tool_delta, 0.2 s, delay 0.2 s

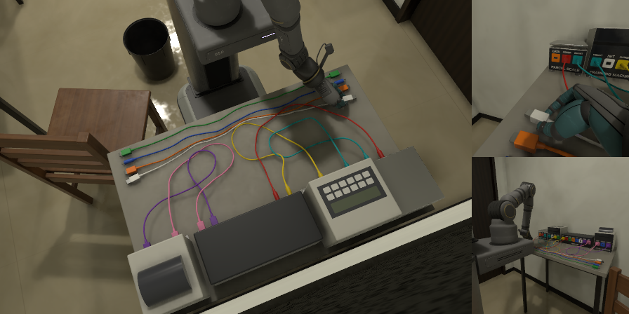R 275 963 536, 65 74 18, 26 0 -96, 4, tips 14 27 104, 13 52 105, 6 37 57. Base. Camera 974, -5 94 35, 100 5 0

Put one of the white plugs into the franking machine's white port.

R521509471491500510496t501519493i503481492m500501496 B500500500
